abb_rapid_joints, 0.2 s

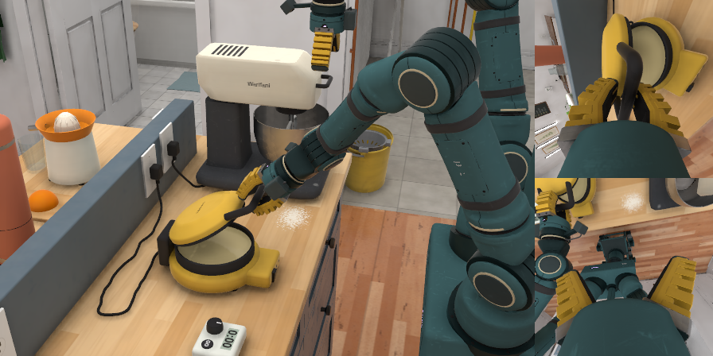R joints -12 6 12 90 -19 93 24, 438 -157 431, 0 0 -100, 0 -100 0, 87. L joints -29 24 -3 126 -106 33 25, 544 33 193, 73 -1 -69, -69 1 -73, 18. Torso joints 143. Camera 229 1070 854, 23 -84 -49, -97 -26 0
T_ROB_R: MoveAbsJ [-12.0,5.5,11.8,89.5,-19.4,93.3,24.1], vmax, fine, tool0;
T_ROB_R: g_MoveTo 87.0;
T_ROB_L: MoveAbsJ [-29.0,24.1,-2.8,126.1,-105.9,32.6,24.8], vmax, fine, tool0;
T_ROB_L: g_MoveTo 18.2;
Set_torso [143.0];

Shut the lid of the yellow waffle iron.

T_ROB_L: MoveAbsJ [-27.3,27.4,-1.2,131.6,-119.2,37.2,40.3], vmax, fine, tool0;
T_ROB_L: g_MoveTo 16.2;
